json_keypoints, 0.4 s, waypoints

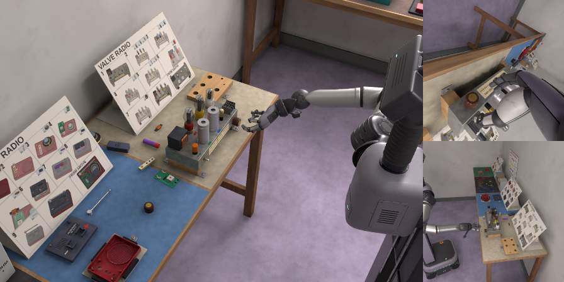R 430 -443 91, 82 -39 -41, 31 92 -25, 56, tips 13 5 104, 20 73 105, 5 73 106, -8 34 56. Base. Camera 367 869 1289, 11 -70 -71, -99 -16 1
{"arm": {"points": [331.1, -396.1, 140.2, 418.2, -478.0, 100.8, 441.8, -408.2, 81.5], "thumb": [13.0, 4.6, 104.3], "index": [20.2, 73.5, 105.4], "middle": [5.1, 73.3, 105.6], "ring": [-8.3, 34.0, 55.6]}, "base": [0.0, 0.0, 0.000]}

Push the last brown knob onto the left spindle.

{"arm": {"points": [330.2, -397.0, 140.1, 417.2, -479.1, 100.7, 440.9, -409.0, 81.3], "thumb": [13.6, 4.2, 104.2], "index": [20.2, 74.4, 105.3], "middle": [5.0, 73.5, 105.6], "ring": [-8.3, 33.9, 55.2]}, "base": [10.3, 28.5, 0.000]}
